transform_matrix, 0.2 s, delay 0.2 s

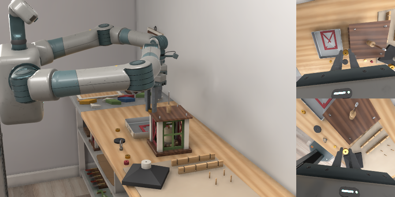R 596 -96 237, -1 0 -100, 64 -77 0, 22. L 683 99 233, -1 0 -100, 5 -100 0, 23. Base. Camera 89 -1940 918, 25 92 -31, 97 -26 -1
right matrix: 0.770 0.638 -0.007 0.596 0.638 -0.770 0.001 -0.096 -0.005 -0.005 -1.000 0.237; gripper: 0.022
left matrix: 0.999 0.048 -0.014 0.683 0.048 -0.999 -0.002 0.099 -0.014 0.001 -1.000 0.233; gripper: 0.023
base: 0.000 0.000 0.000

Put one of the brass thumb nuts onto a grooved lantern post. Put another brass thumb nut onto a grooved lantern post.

right matrix: 0.727 0.687 -0.005 0.640 0.687 -0.727 -0.003 -0.079 -0.006 -0.001 -1.000 0.225; gripper: 0.000
left matrix: 0.986 0.169 0.004 0.764 0.169 -0.986 0.005 0.053 0.005 -0.004 -1.000 0.229; gripper: 0.000
